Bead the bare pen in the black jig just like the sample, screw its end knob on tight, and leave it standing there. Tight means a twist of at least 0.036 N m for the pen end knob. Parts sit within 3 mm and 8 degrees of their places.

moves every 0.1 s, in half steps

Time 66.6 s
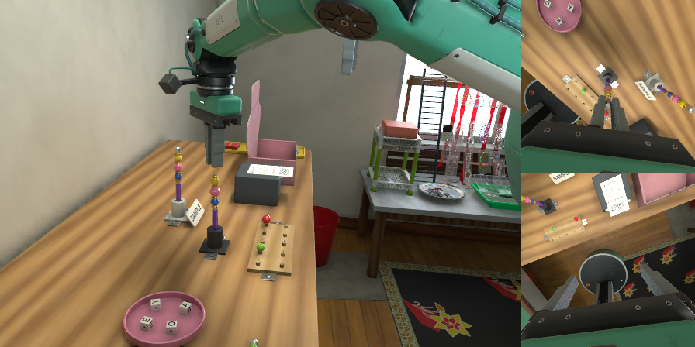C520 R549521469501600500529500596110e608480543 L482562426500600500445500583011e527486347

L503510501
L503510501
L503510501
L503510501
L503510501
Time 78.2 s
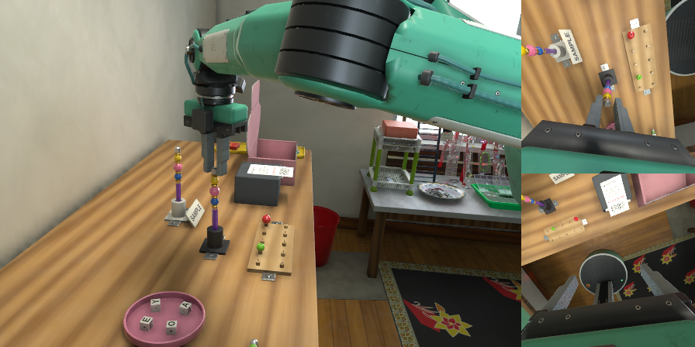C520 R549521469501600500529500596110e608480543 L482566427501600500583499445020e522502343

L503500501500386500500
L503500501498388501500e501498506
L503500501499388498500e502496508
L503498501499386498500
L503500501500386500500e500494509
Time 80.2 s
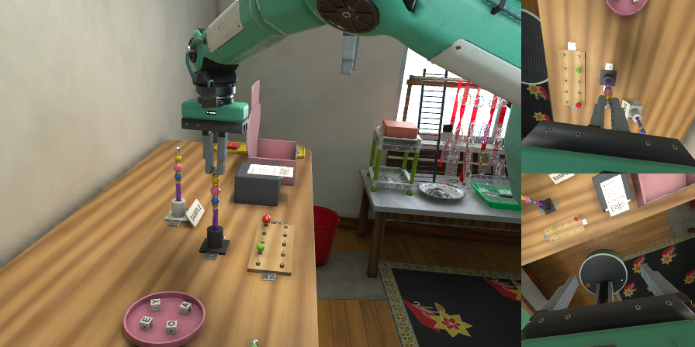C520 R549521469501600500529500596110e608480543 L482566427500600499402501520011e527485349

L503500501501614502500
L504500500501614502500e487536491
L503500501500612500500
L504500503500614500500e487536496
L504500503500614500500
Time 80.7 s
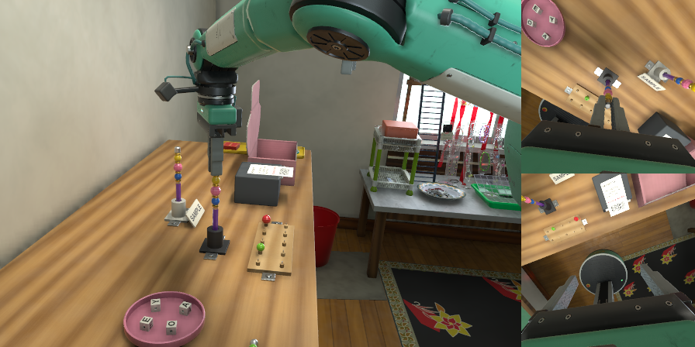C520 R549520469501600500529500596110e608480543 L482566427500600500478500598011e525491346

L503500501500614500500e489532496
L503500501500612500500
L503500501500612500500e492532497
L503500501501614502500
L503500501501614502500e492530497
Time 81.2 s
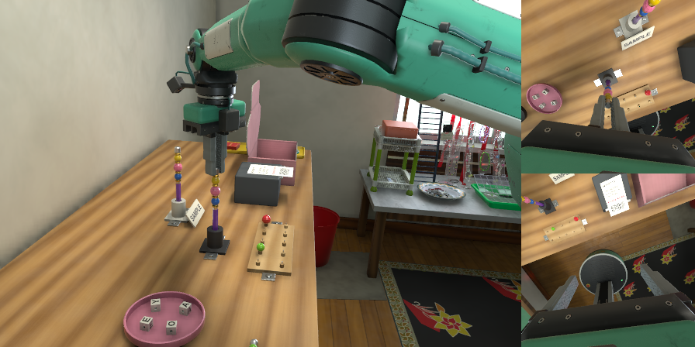C520 R549521469501600500529500596110e608480543 L482566427500600500566500575011e523496344

L503500501500614500500
L503500501500612500500e493524504
L503500501501612502500
L505500502501614502500
L503500501501614502500e493528504
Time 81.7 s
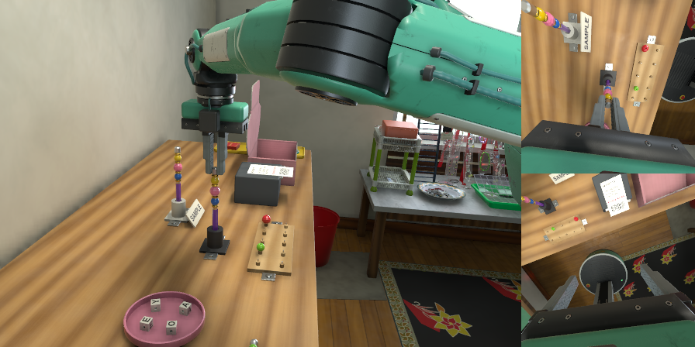C520 R549521469501600500529500596110e608480543 L482566427501600500596499471011e522501343

L503500501501614502500
L503500501501614502500e495524503
L504500503501612502500
L504500503501612502500e496520504
L503500501501614502500
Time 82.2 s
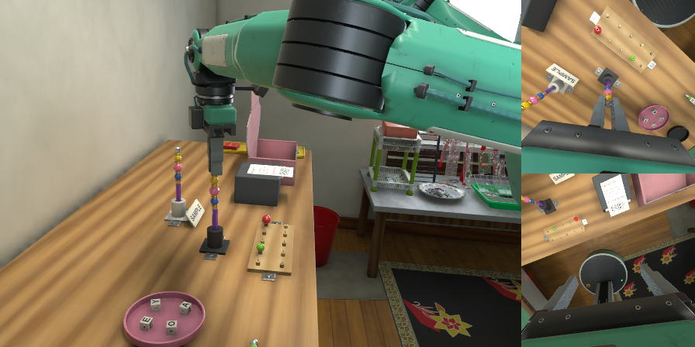C520 R549521469501600500529500596110e608480543 L482566427501600500523500403011e521504342

L503500501501614502500e496520504
L503500501501614502500
L503500501501614502500e496518504
L503500501501612502500
L503500501501604502500
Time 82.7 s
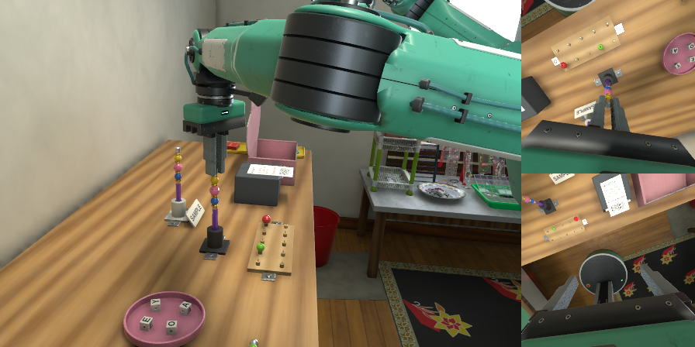C520 R549521469501600500529500596110e608480543 L482566426501600500428500431011e521507342

L504500503500568500500e498514505
L504500503500526500500
hold
L503498501
L503498501500492500510
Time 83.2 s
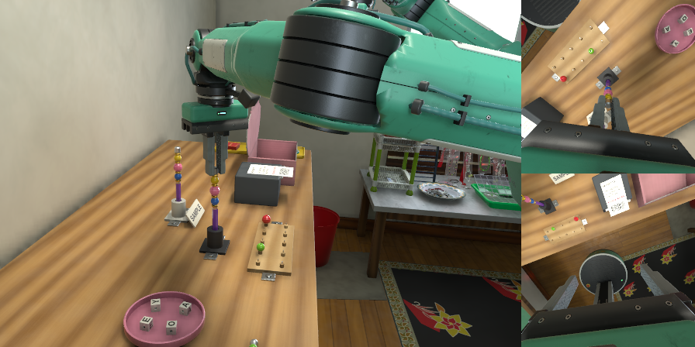C520 R549521469501600500529500596110e608480543 L482566427501600499415500447011e521508342

L503498501500454500509
L503500501500412500500e498504505
L503500501500390500500
L504500503500386500500e500500504
L504500503499386498500
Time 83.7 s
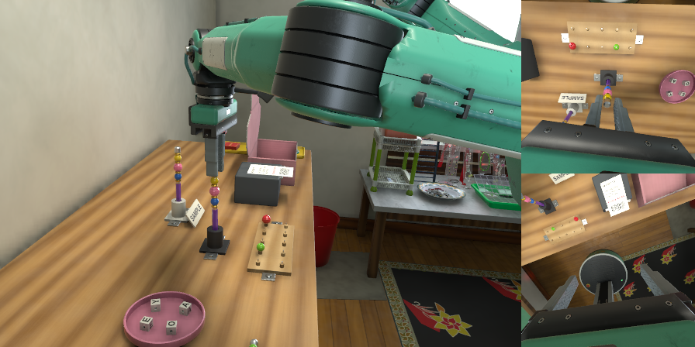C520 R549521469501600500529499596110e608480543 L482566427501600500484500401020e521506342

L503500501499386498500e499498507
L503500501498386501500
L505498502498388501500e501496506
L505500502499388498500
L503500501499386498500e501496506
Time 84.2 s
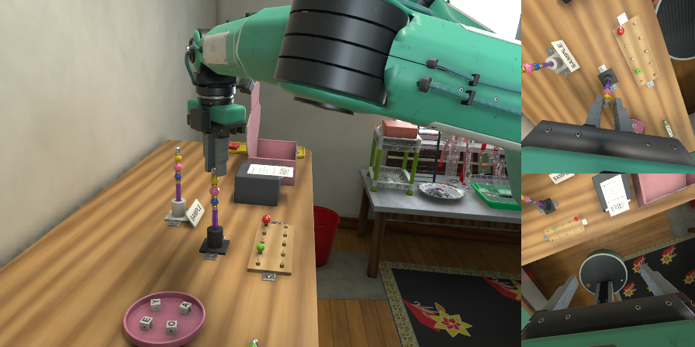C520 R549521469501600500529500596110e608480543 L482566427501600501577499436020e522503342

L500500500500386500500
L503498501498386501500
L504500500497386499500e500498509
L504500503499386498500
L501498502500388500500e502492508
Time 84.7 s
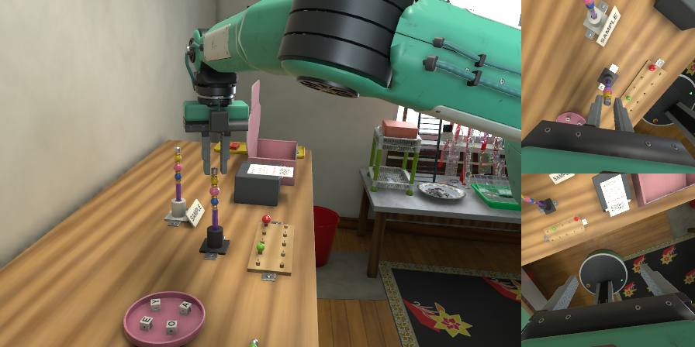C520 R549521469501600500529500596110e608480543 L482566427501600501594499535020e523499343

L503500501500388500500
L504500500500386500500e501492511
L503500501499386498500
L503500501499386498500
L504500503498386501500e502494513
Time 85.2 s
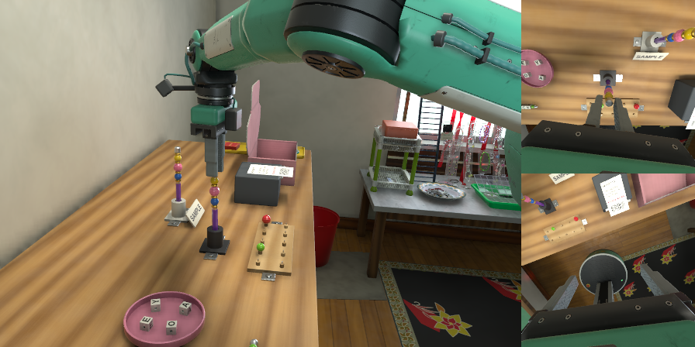C520 R549521469501600500529500596110e608480543 L482566427500600500516500599020e524495344

L503500501498388501500
L504498503500388500500e503490514
L504500500500386500500
L503498501500386500500e503490514
L503500501499386498500
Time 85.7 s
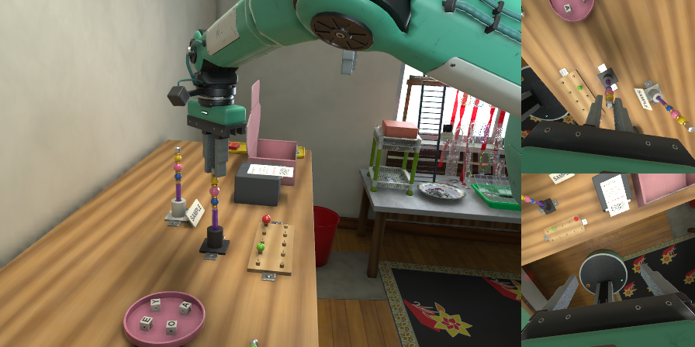C520 R549521469501600500529499596110e608480543 L482566427500600500423500564020e526489347

L503498501500386500500e504490516
L504502500500386500500
L504500500500402500480
L503500501500480500500e495512507
L503498501500564500500
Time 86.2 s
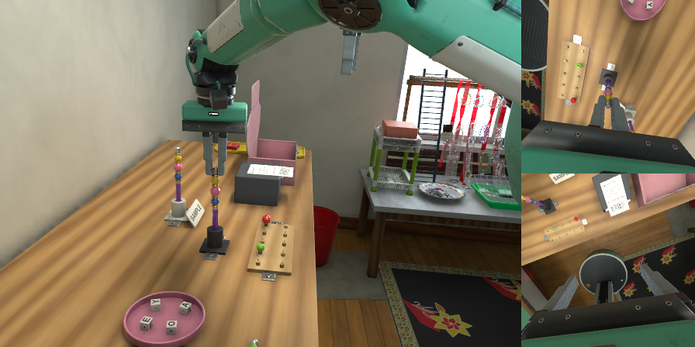C520 R549521469501600500529500596110e608480543 L482566427500600500400500502011e528484349

L503500501500606500500e485536496
L503500501501614502500
L504500503501614502500
L503500501501614502500e487534496
L504500503500614500500
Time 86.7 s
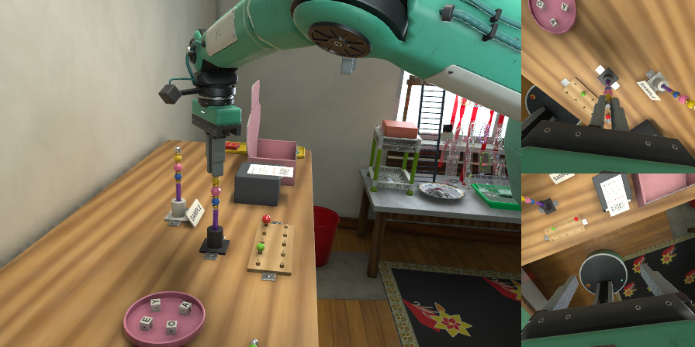C520 R549521469501600500529500596110e608480543 L482566426500600500458500591011e525490346

L504500503500614500500
L503500501501614502500e489532496
L503500501503612501500
L503500501500612500500
L504500503500614500500e491532500
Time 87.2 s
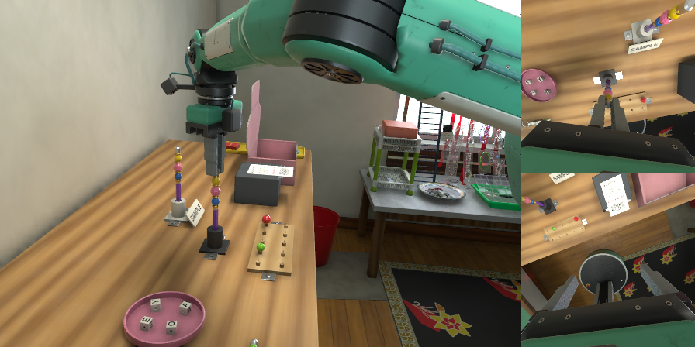C520 R549521469501600500529500596110e608480543 L482566427500600500558500582011e523496344

L504500503500614500500
L504500503501614502500e493526499
L503500501501614502500
L503500501503614501500e493528499
L503500501500612500500
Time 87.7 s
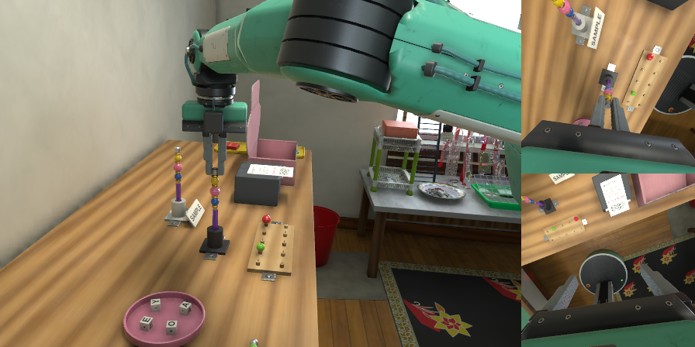C520 R549521469501600500529500596110e608480543 L482566427501600501600499491011e522500343

L503498501501614502500e495522503
L503498501501614502500
L503500501501614502500
L503500501501614502500e494524505
L503500501501614502500
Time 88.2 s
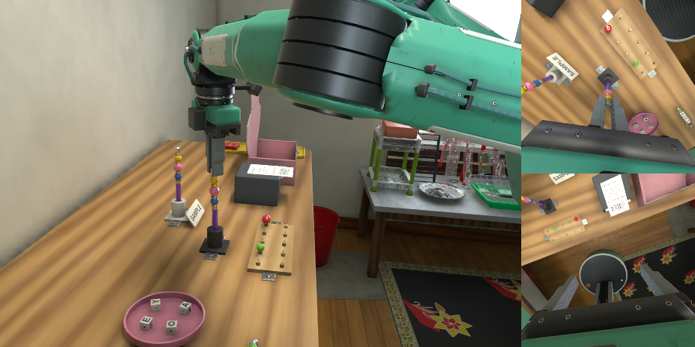C520 R549521469501600500529500596110e608480543 L482566427501600500542500409011e521504342

L504500503501612502500e496520504
L504500503501612502500
L503500501501614502500e496520504
L503500501501614502500
L503500501501614502500e497516504
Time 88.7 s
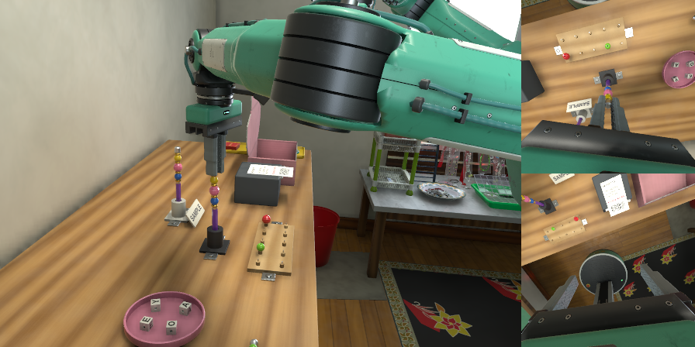C520 R549521469501600500529500596110e608480543 L482566427501600500442500418011e521507342

L503500501500606500500
L503500501500566500500
L503500501500524500500
hold
hold
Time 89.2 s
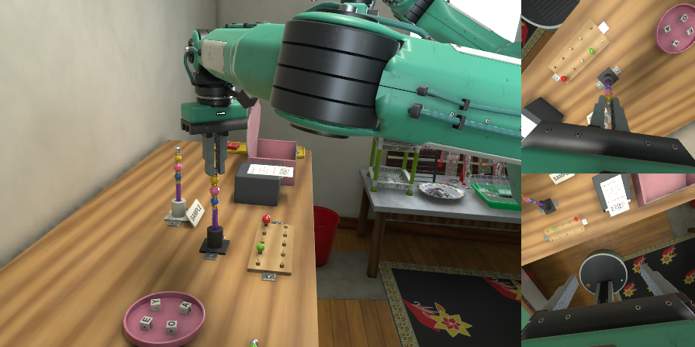C520 R549521469501600500529500596110e608480543 L482566427501600500415501447011e521509342

L504500503500454500510
L504500503498408501509e500500504
L503498501498388501500
L503498501500386500500e500496504
L505500502500386500500
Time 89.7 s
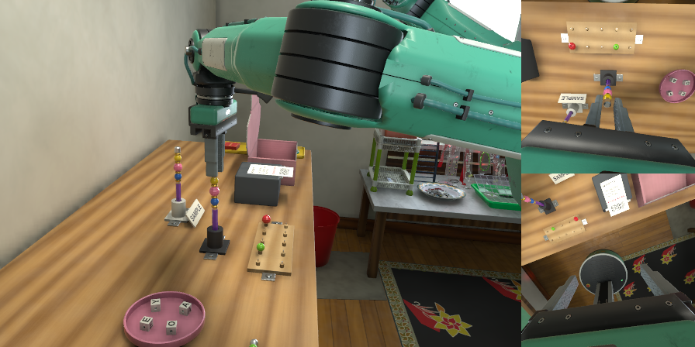C520 R549521469501600500529500596110e608480543 L482566427501600500484500401020e521507342

L504500503499386498500e501498506
L503500501499386498500
L503498501497386499500e501498506
L503500501497388499500
L504500503500388500500e499496507
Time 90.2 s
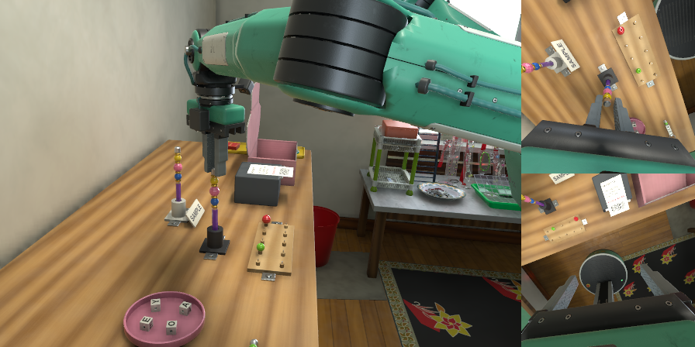C520 R549521469501600500529500596110e608480543 L482566427501600500577499436020e522504343

L503500501500386500500
L503498501498386501500e501496506
L503500501497386499500
L503500501499386498500e500496509
L503500501500386500500
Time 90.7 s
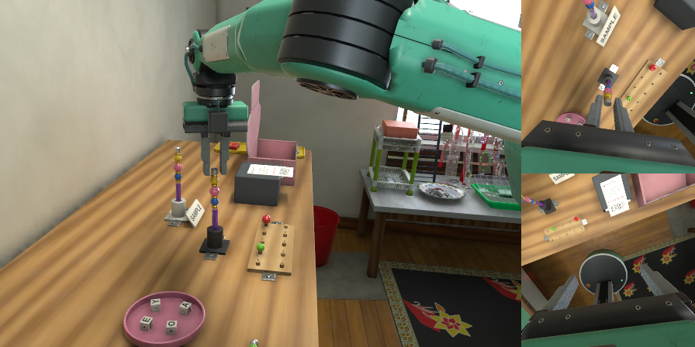C520 R549521469501600500529500596110e608480543 L482566427501600500594499535020e522500343

L504498500500386500500e502490508
L504500500499386498500
L503500501499386498500
L504502503498388501500e501496511
L503500501498388501500
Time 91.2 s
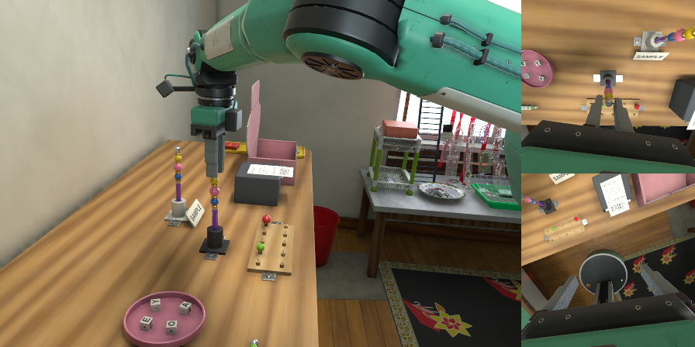C520 R549521469501600500529499596110e608480543 L482567427500600500517500599020e524495344

L503498501500386500500e502490513
L503500501500386500500
L503500501500386500500e503492514
L503500501499386498500
L503498501499386498500e503492514
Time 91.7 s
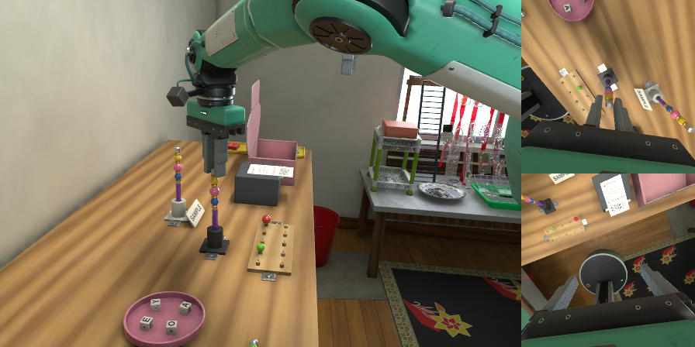C520 R549521469501600500529500596110e608480543 L482567427501600500423501564020e526489347

L505498502498388501500
L505498502498388501500e504490516
L504502500500402500480
L501500502500478500500
L503500501500564500500e488528499
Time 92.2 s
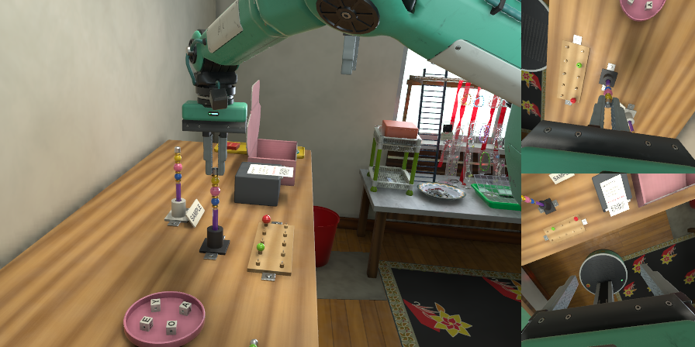C520 R549521469501600500529500596110e608480543 L482566427501600499400501510011e527485349

L503500501501606502500
L503500501501614502500e487536491
L503500501500614500500
L504500503500614500500e487538496
L503500501500614500500
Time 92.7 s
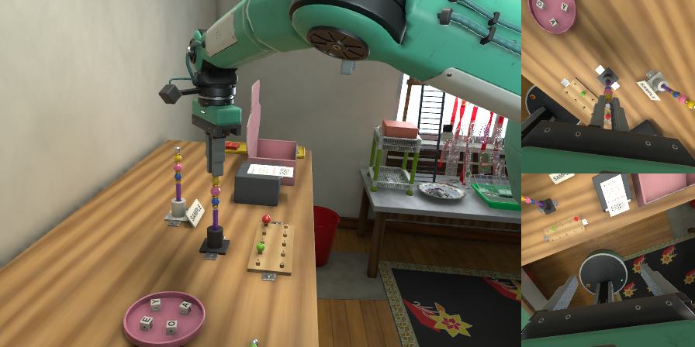C520 R549521469501600500529500596110e608480543 L482566427500600500458500591011e525491346

L503500501500614500500e489534496
L503500501502612499500
L503500501501612502500e491530496
L503500501501614502500
L504500503501614502500e491530500
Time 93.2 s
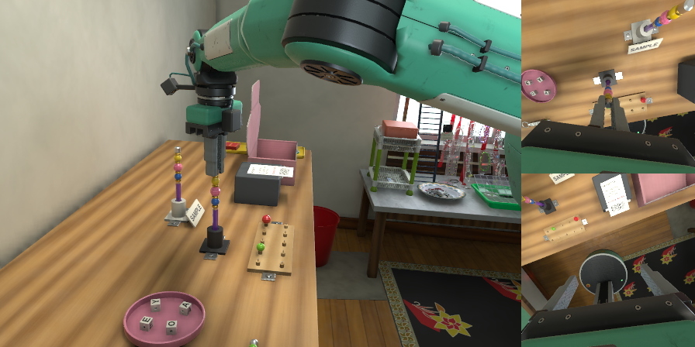C520 R549521469501600500529500596110e608480543 L482566427500600501558499582011e523496344

L504500503500614500500
L504500503500614500500e494528501
L504500500501614502500
L504500500501612502500e494524501
L503500501500612500500
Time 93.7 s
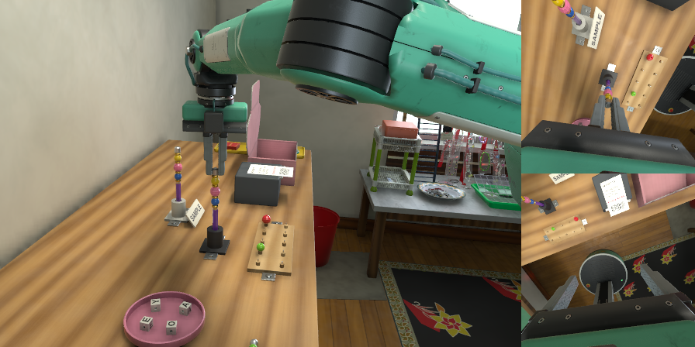C520 R549521469501600500529500596110e608480543 L482566427500600501600500502011e522501342

L503500501500614500500e494524505
L503500501501614502500
L503500501501614502500e495524503
L503500501501614502500
L503500501501614502500e496520504
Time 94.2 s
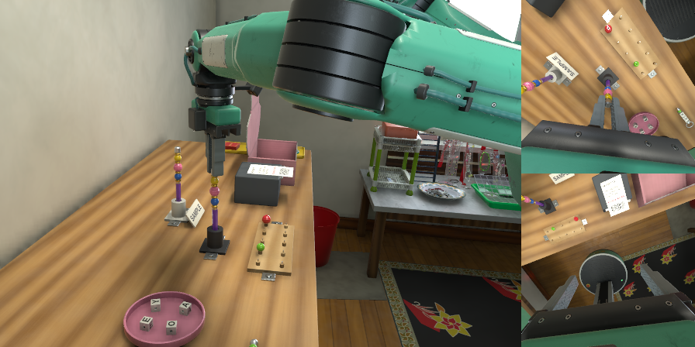C520 R549521469501600500529500596110e608480543 L482566427501600500542500409011e521505342

L503500501501614502500
L504500503501614502500e496522504
L504500503501614502500
L503500501501614502500e497516504
L503500501501614502500
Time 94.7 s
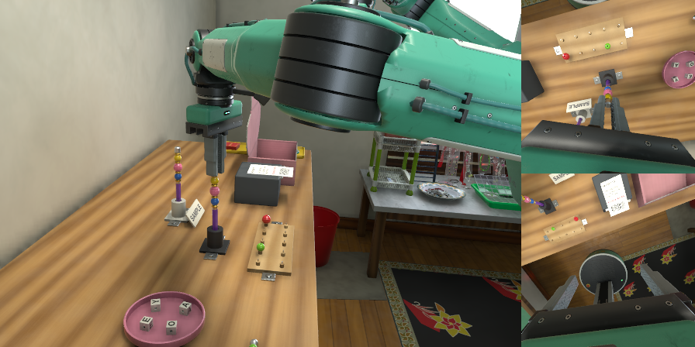C520 R549521469501600500529500596110e608480543 L482566426501600500443500418011e521507342

L503500501500606500500
L503500501500568500500e496514506
hold
L503500501500492500500
hold
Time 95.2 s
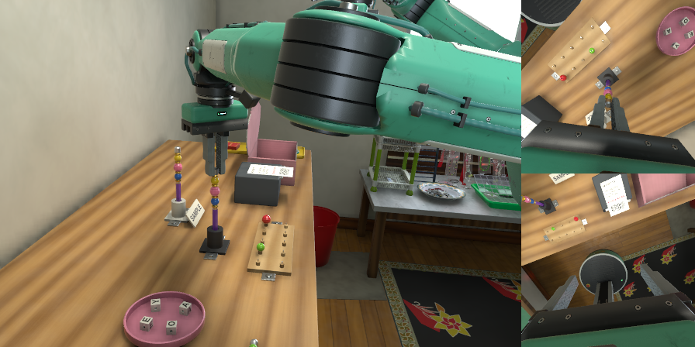C520 R549521469501600500529500596110e608480543 L482566426501600499417500445011e521508342

hold
hold
hold
L504500500498460501510
L504500500498420501509
L503500501498402501500
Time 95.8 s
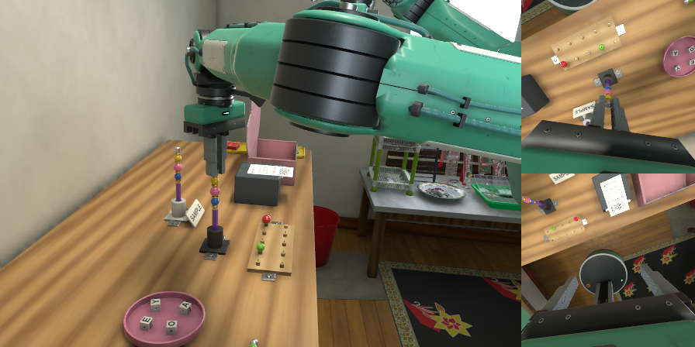C520 R549521469501600500529500596110e608480543 L482567426501600499444500417011e521508342

L503500501498402501500e499504507
L503500501498402501500
L503500501498402501500e501496506
L504500503500402500500
L504498503500412500480
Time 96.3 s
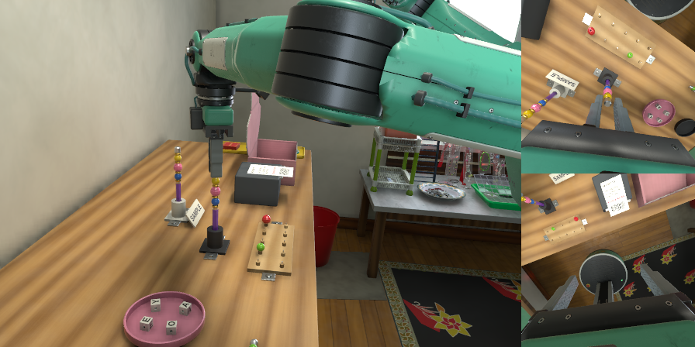C520 R549521469501600500529500596110e608480543 L482567426501600499530499405012e521506342

L503498501500468500500
L503498501500528500500e498508505
L503498501500558500500
L503500501500564500500
L503500501500564500500
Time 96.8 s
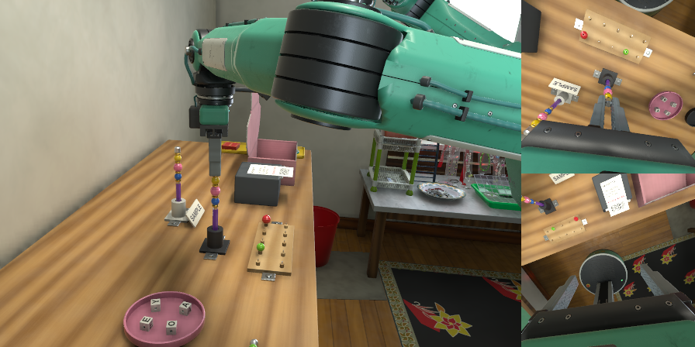C520 R549521469501600500529500596110e608480543 L482566426501600499507499400011e521507342

L503500501500558500500
L504500500500536500500e498508505
L504500500500514500500
hold
hold
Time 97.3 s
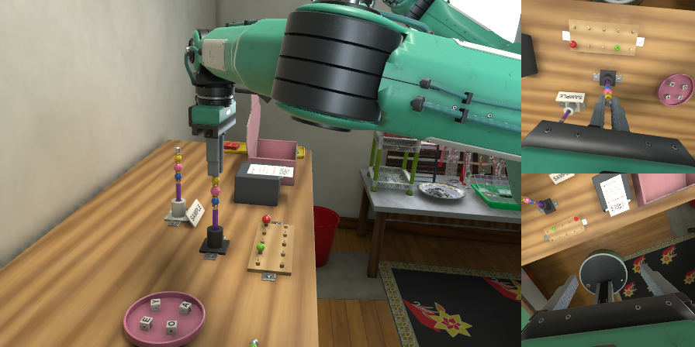C520 R549521469501600500529500596110e608480543 L482566426501600499479500402011e521507342

L503500501500500500519
hold
hold
hold
hold
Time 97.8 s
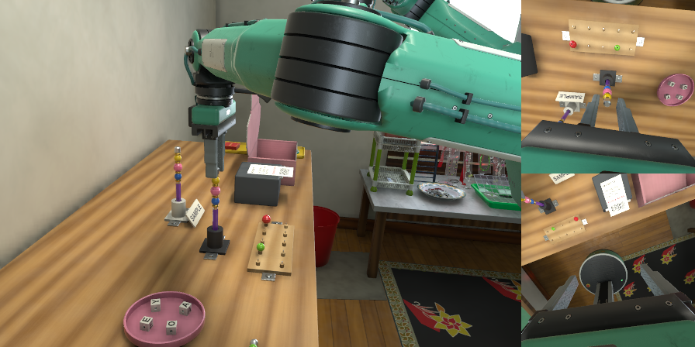C520 R549521469501600500529500596110e608480543 L482566426501600499479500402030e521507342

hold
hold
L504484503
L504466503
L504446500
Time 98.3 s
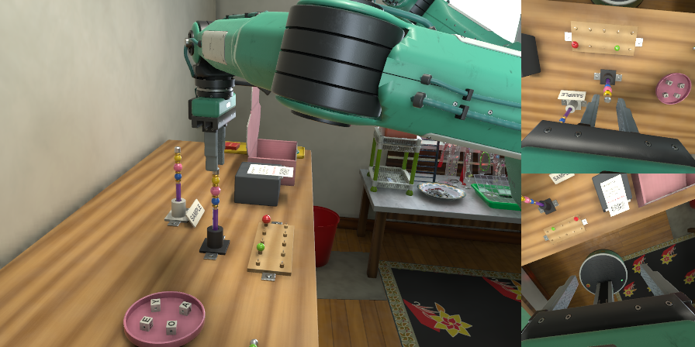C520 R549521469501600500529500596110e608480543 L482563426501600500479500402030e521506342

L504434500
L503432501498500501500
L504436503e505476513
L503448501e504480512
L503462501e503488510
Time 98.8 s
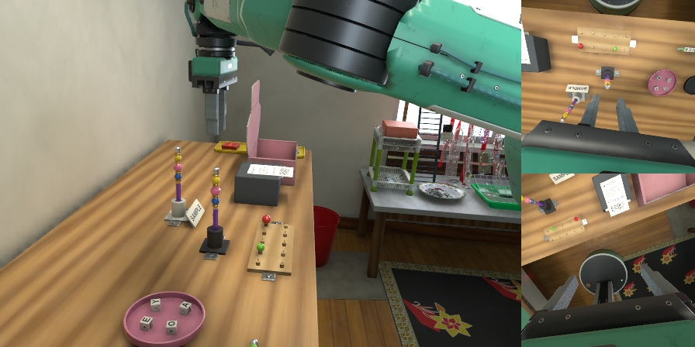C520 R549521469501600500529500596110e608480543 L482546426501600499479499402030e523498344

L503480501
L503492501
hold
hold
hold
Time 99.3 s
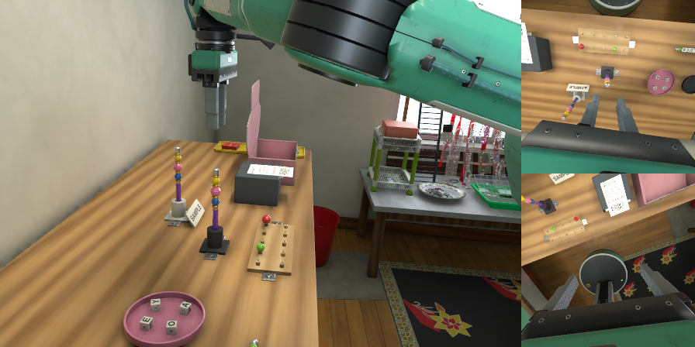C520 R549521469501600500529500596110e608480543 L482544426501600499479499402030e523497344

hold
hold
hold
hold
hold
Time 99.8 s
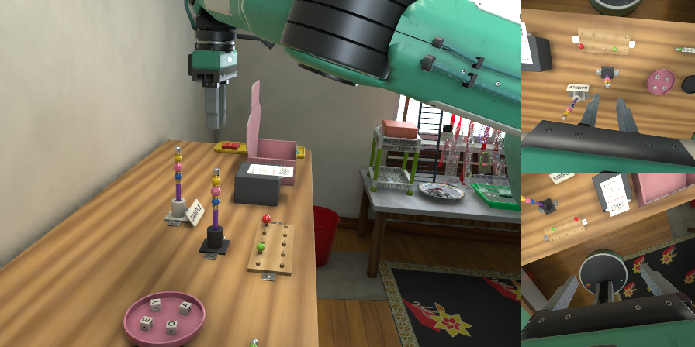C520 R549521469501600500529500596110e608480543 L482544426501600499479499402030e523497344

done
